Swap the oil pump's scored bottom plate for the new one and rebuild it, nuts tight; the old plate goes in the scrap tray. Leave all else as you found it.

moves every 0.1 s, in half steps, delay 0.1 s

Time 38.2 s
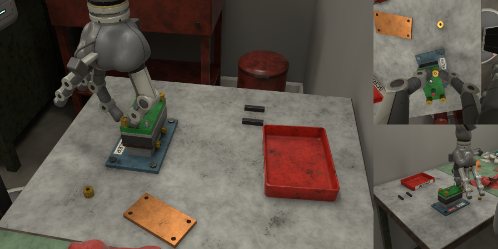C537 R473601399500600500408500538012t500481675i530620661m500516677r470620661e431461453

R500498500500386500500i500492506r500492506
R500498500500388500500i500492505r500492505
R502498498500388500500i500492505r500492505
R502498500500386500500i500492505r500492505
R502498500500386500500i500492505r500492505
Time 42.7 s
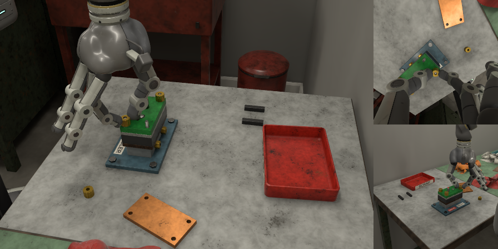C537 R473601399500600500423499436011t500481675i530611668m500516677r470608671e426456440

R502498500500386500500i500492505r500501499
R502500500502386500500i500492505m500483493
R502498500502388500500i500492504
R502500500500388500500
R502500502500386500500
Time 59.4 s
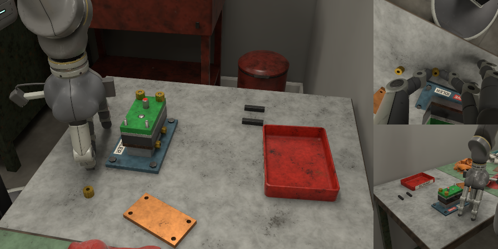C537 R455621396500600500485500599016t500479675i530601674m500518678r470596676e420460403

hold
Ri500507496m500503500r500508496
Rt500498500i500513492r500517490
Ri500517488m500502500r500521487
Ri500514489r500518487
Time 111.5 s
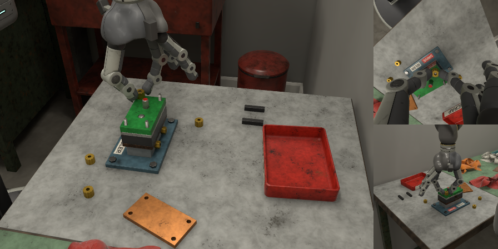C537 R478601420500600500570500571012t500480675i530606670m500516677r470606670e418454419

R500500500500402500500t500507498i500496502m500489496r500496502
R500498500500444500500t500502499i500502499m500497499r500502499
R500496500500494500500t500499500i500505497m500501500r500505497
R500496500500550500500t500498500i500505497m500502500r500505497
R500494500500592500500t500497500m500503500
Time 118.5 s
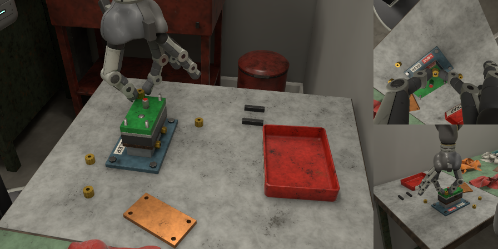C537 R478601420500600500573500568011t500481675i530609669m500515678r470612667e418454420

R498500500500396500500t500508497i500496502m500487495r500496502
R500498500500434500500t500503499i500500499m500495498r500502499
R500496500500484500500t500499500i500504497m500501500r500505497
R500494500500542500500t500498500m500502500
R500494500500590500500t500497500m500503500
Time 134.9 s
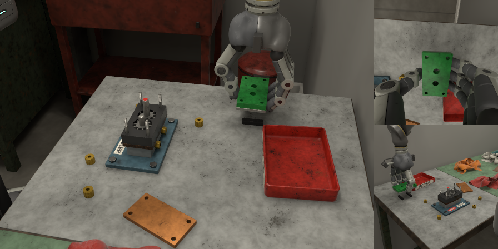C537 R536613430499600500598501479051t500462675i530537678m500537678r470537678e455485428

R502536500
R500528500
R500520500t500523493i500486497m500486497r500486497
R498510500t500508498i500495499m500495499r500495499
Rt500499500i500501500m500501500r500501500
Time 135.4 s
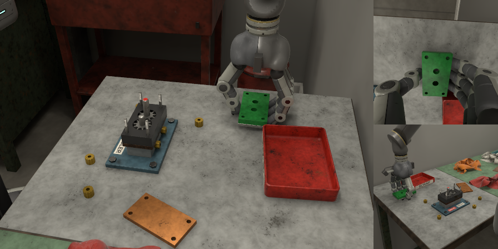C537 R537622430500600500598500479052t500461675i530537678m500537678r470537678e459492428

Rt500498500i500502500m500502500r500502500
Rt500498500i500504500m500504500r500504500
Rt500497500i500504500m500504500r500504500
Rt500492500i500508500m500508500r500508500
Ri500506500m500506500r500506500
Rt500495500
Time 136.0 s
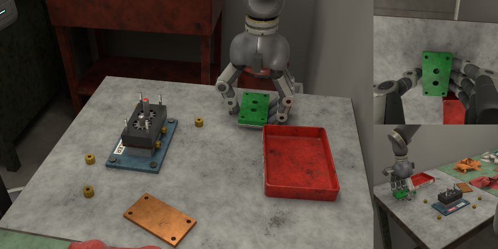C537 R536621430500600500598500479063t500456675i530542678m500542678r470542678e459491428

hold
hold
hold
R500482500
R500464500
R500454500
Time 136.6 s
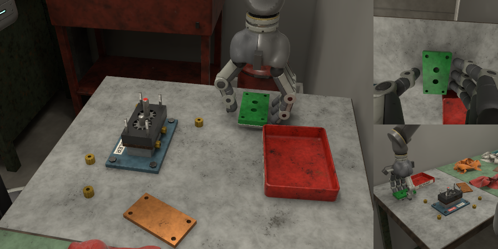C537 R537619430500600500598500479071t500452675i530546678m500546678r470546678e458491428

R498456500
R500472500
hold
hold
hold
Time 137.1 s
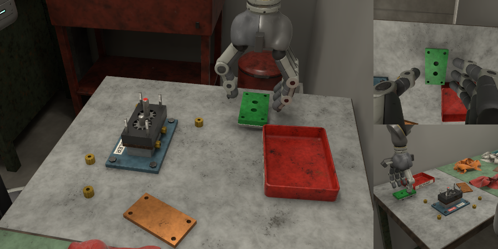C537 R537611430500600500598500479071t500452675i530546678m500546678r470546678e455486428

Ri500501500m500501500r500501500
Rt500493503i500511501m500507502r500511501
Rt500479505i500532501m500521504r500532501
Rt500465503i500552494m500532502r500553494
Rt500464498i500556484m500534498r500556484
Rt500476496i500541482m500524496r500541482
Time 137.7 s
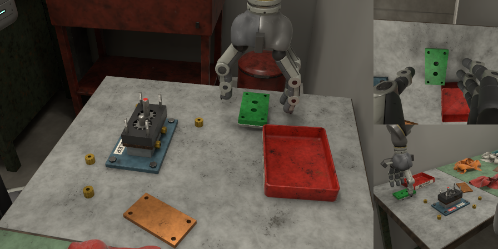C537 R537611430500600500598500479123t500426680i530588677m500573682r470589677e455486428

Rt500487496i500523487
Ri500510493r500510493
Ri500507494r500508494
Rt500502499i500505496m500496500r500506495
R498496498t500511500m500488500
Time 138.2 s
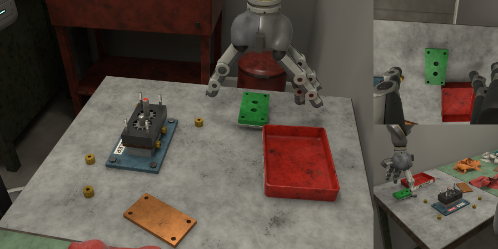C537 R537611430500600500598500479152t500408676i530621660m500590678r470621660e455486428

R498490498t500511500m500488500
R498488498t500510499m500489499
R496486499t500508499m500489499
R493484497t500507500m500489500
R491482498t500507500m500488500
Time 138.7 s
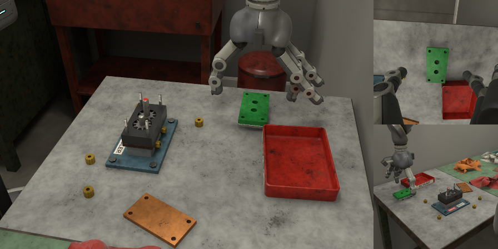C537 R536609429500600500598500479127t500422676i530625657m500572678r470620661e454484428

R487480497t500507500m500487500
R482482494t500508499m500488500
R478480493t500508499m500488500
R475480491t500508500m500488500
R474480492t500509500m500488500
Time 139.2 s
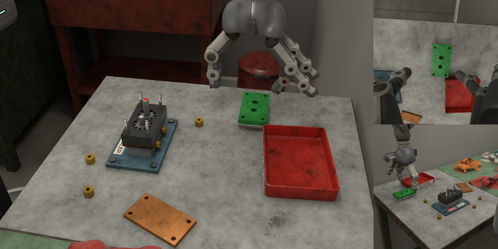C537 R532604428500600500598500479098t500433676i530625657m500554678r470620661e450479427

R469482491t500510500m500488500
R467482489t500510500m500488500
R462482488t500510500m500488500
R460482486t500509500m500488500
R460482486t500512500m500488500
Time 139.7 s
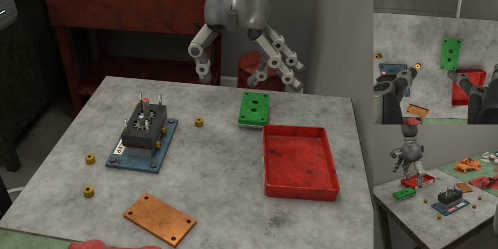C537 R522598425501600500598499479063t500447676i530625657m500534678r470620661e441469426

R460484488t500512500m500490500
R460488486t500512500m500495500
R458488487t500512500m500496500
R458488487t500512500m500498500
R458488487t500512500
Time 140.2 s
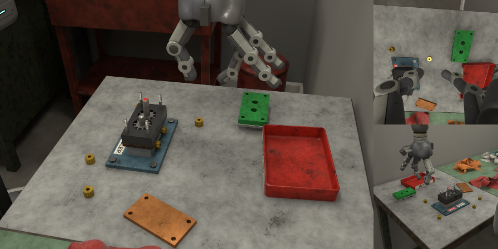C537 R511595422500600500598499479038t500462676i530625657m500523678r470620661e434463425

R458490487t500501500m500498500
R458492487t500503499i500499501m500494498r500503497
R458494487t500504500i500500499m500501500r500504496
R458494487i500500499m500502501
R460494486t500505500i500501499m500503501
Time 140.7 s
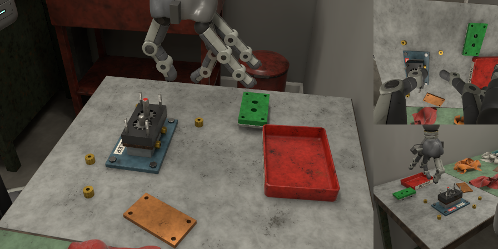C537 R500592418500600500598499479025t500471676i530624658m500519677r470619662e426457424

R462496486t500502499i500501500m500497499
R462498488t500506498i500497503m500490496r500502498
R465500489t500502500i500499501m500501500r500505496
R467502491i500501499
R471504490r500505496
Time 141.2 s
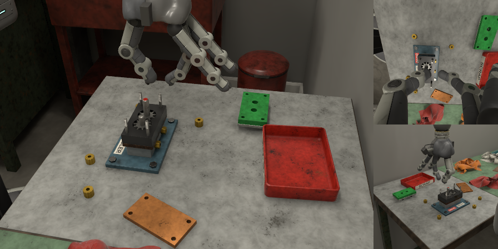C537 R488591414500600500598500479017t500477675i530621660m500518677r470620661e417452424

R475506491r500504496
R480508492
R485510495
R487512497r500501499
R493518497
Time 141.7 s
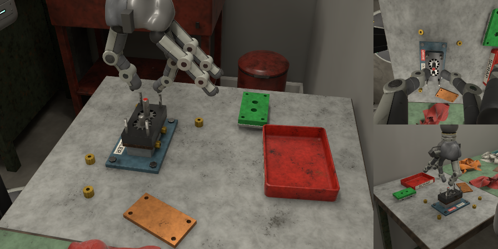C537 R482594412500600500598500479022t500476676i530624658m500521678r470625657e416452423

R498536498
R500554498
R500550500
R498534502
R498516500
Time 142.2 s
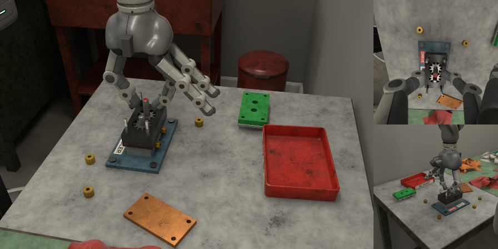C537 R482604412500600500598500479022t500476676i530624658m500521678r470625657e423456421

R500504500
hold
Rt500504500i500501499m500497500
Rm500496500
Rt500504500m500496500
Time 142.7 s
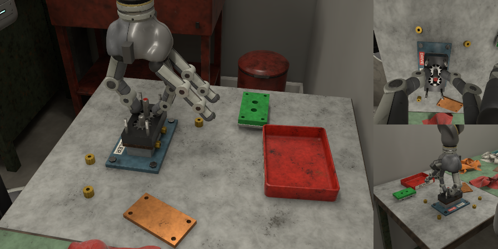C537 R482606412500600500598500479019t500478676i530623658m500520678r470625657e424457421

Rt500504500m500496500
Rt500504500m500496500
Rt500504500m500496500
Rt500499500m500495500
Rt500502499m500497499r500499501
Rt500506498i500499501m500491496r500494505
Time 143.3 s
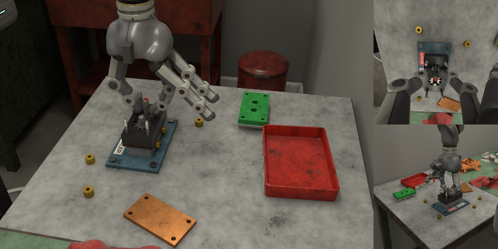C537 R482606412500600500598500479009t500482676i530623659m500515678r470625657e424457421

Rt500511496i500495504m500485493r500493506
Rt500512495i500491507m500485493r500492506
Ri500492507m500484493r500492506
Ri500492506r500492506
Rt500511496i500492505r500492505
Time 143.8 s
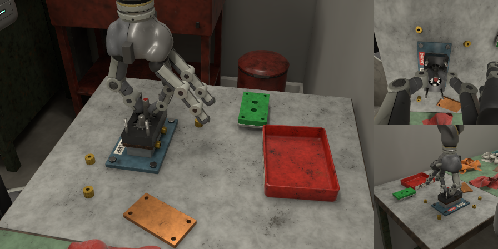C537 R482606412500600500598500479006t500484675i530615665m500514677r470614665e424457421

Ri500495503r500492505
R500498500r500492505
R500486500i500504498r500492505
R500468500r500492504
R498446500r500493504
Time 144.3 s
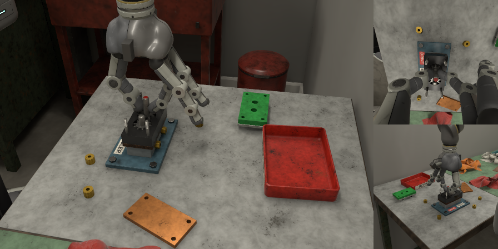C537 R482604412500600500598500479006t500484675i530605672m500514678r470602673e423456421

R498430500r500494503
R500424500i500499500
R498430500500496502500
R484450502500472502500i500497501
R470472505500444500500i500495503
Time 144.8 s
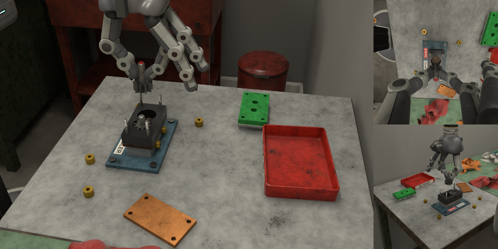C537 R480584412500600500599500488006t500484675i530605671m500514678r470595676e408448425

R457498508500422500500i500494503
R448522508500408502500i500494503
R446540508500402502500
R446552508500402500500i500496502
R447564510500406500500
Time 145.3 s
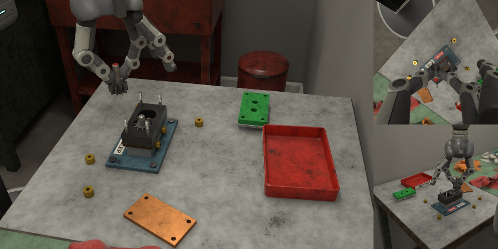C537 R468590414500600500579500561006t500484675i530599675m500514678r470595676e403446425

R451572509500412500500
R462574506500430500500
R475570506500452500500
R484558504500474500500
R492546502500488500500
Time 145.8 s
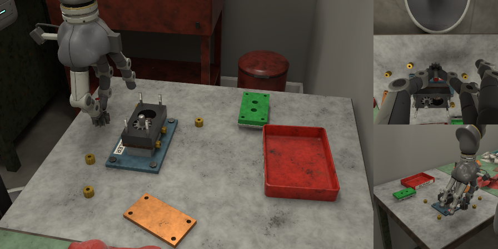C537 R457610416500600500525500597006t500484675i530596676m500514678r470595676e412451417

R498532500
R500520498t500508497i500499500m500487495
R500508500t500503499m500496498
R500502500t500499500i500501500m500501500
Rt500498500i500501500m500502500
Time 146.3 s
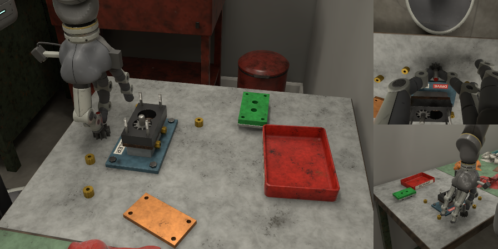C537 R457616416500600500522500598008t500483676i530595676m500515678r470595676e419455415

Rt500497500m500503500
Rt500496500m500504500
Rt500494500i500514492m500506500r500514492
Ri500521487r500519489
Ri500520487r500523486
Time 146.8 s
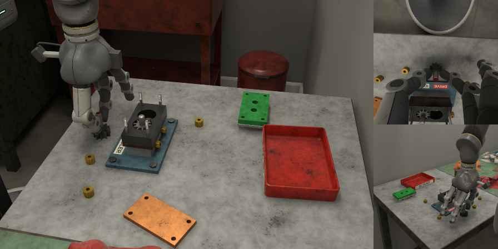C537 R457616416500600500522500598019t500478676i530603672m500520678r470602673e419455415

Ri500514490r500516488
Ri500509493r500510492
Ri500506495r500506495
hold
hold
R500484500i500501499m500499500
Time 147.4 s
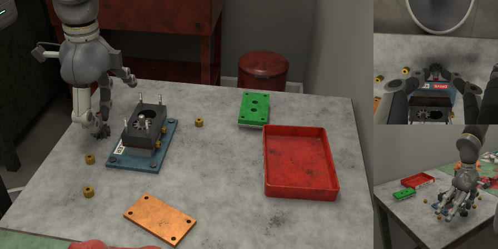C537 R457616416500600500522500598023t500476676i530624658m500522678r470624657e419455415

R500466500
R500452500
R500444500500502500500
R507440496500514500500i500502498
R516440490500532500500
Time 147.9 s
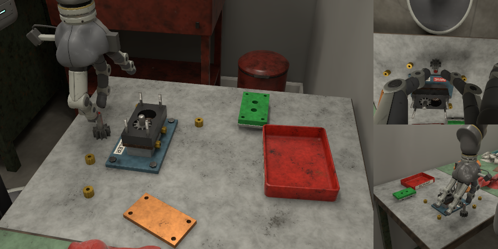C537 R457606416500600500522500597022t500476676i530623659m500521678r470625657e409450418

R533444482500562502500
R548450477500592502500
R555462473500604500500
R555474471500606500500
R555490471500606500500
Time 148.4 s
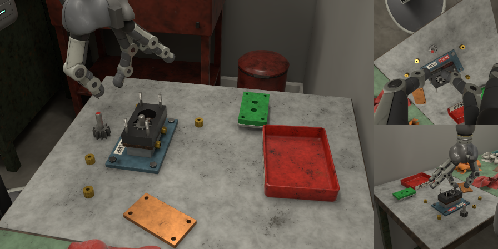C537 R467592411500600500578500562022t500476676i530623659m500521678r470625657e404447423

R554502474500602500500
R543518480500582500500
R528532486500556498500
R514548491500530498500
R503558497e540524479
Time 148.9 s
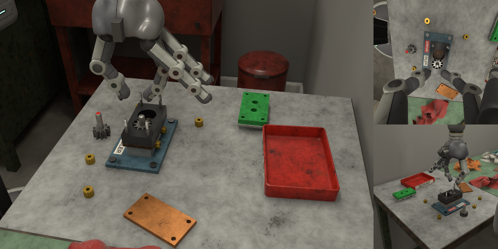C537 R480595405500600500598500480022t500476676i530623659m500521678r470625657e418453421

R500552500e532520480
R500536500t500503500i500502498m500497500e522516489
R498518502t500505500m500495500
hold
Rt500504500m500495500
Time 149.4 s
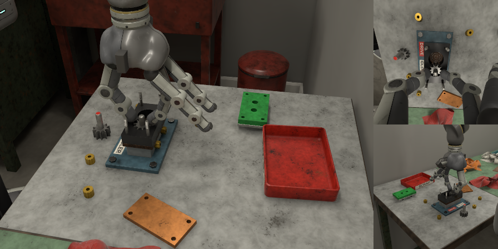C537 R480606405500600500598500479018t500478676i530622659m500519678r470625657e423457417

Rt500504500m500495500
R500500500t500504500m500495500
Rt500504500m500501500
Rt500503499i500502498m500494498r500499501
Rt500507497i500499501m500487495r500495504
Rt500510495i500494504m500481491r500493506
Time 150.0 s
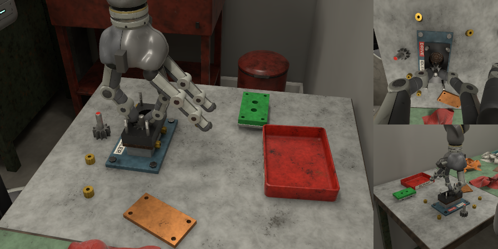C537 R480606405500600500598500479009t500483676i530622660m500515678r470624657e423457418

Ri500492506m500483492r500492506
Rt500511496i500492506m500482493r500492506
Ri500492505r500492506
Ri500492505r500492505
Ri500492505r500492505
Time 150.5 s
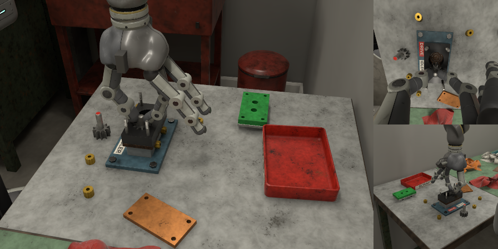C537 R480606405500600500598500479006t500483675i530611667m500513678r470613666e423457418

Ri500492505r500492505
R500488500i500492505r500492505
R500470500i500494503r500492504
R500448500
R500432500m500482492r500496502
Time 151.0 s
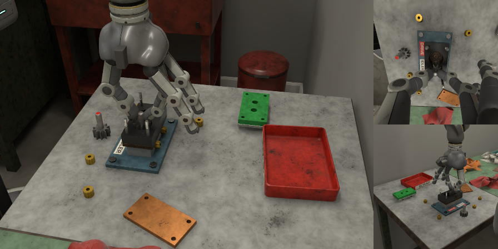C537 R480603405500600500598500479006t500483676i530599675m500513678r470601674e421455418

R500426500i500498501r500496502
R499428496
R495442479
R491462459
R485500436
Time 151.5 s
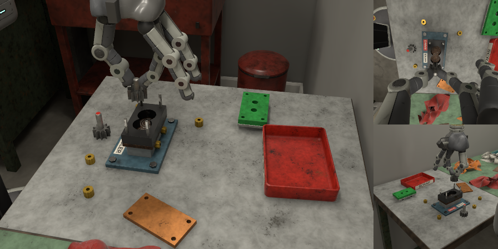C537 R479584403501600500598499479006t500483676i530596676m500513678r470595676e408449423

R482538420
R483566424
R485580434
R489588451
R493590469
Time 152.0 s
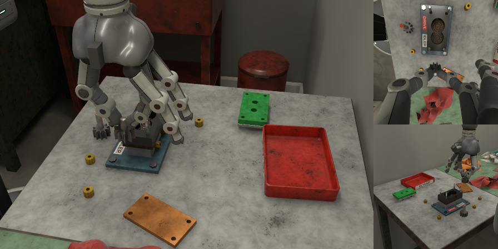C537 R475595384500600501598500479006t500483676i530596676m500513678r470595677e415454412

R496578482
R499560494
R500540500
R500526500t500509497i500499500m500486494
R500512500t500503499m500494498
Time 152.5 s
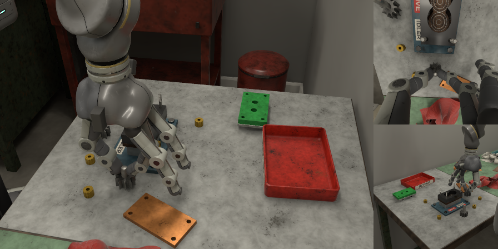C537 R474615379500600500598500479006t500483676i530596676m500513678r470595677e425463404

Rt500499500i500501500m500501500
Rt500498500i500501500m500502500
Rt500497500m500503500
Rt500496500m500504500
Rt500493500i500513493m500508500r500514493
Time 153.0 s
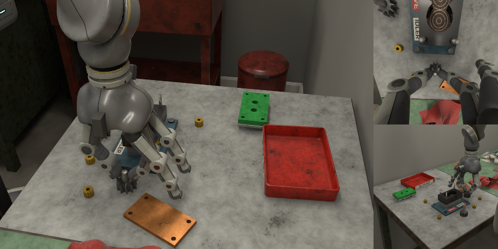C537 R474616379500600500598500479011t500481676i530596676m500515678r470595677e426464403

Rt500495500i500516490m500506500r500517491
Rt500497500i500516490r500516490
Ri500514490r500513491
Ri500513490r500512490
Rr500510492
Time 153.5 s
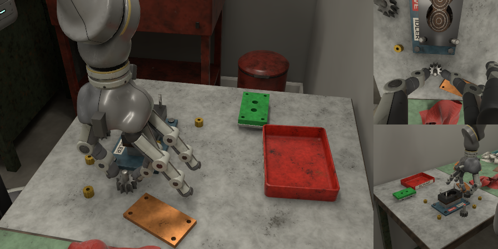C537 R474616379500600500598500479024t500475676i530617663m500522679r470616664e426464403

Rr500507494
Ri500502498
hold
Ri500501499
R500488500
R500476500
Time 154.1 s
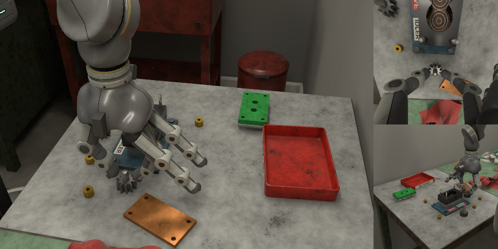C537 R474616379500600500598500479024t500475676i530624657m500522679r470624657e426463404

R498468500
R498466500
R500478500
hold
R500500500
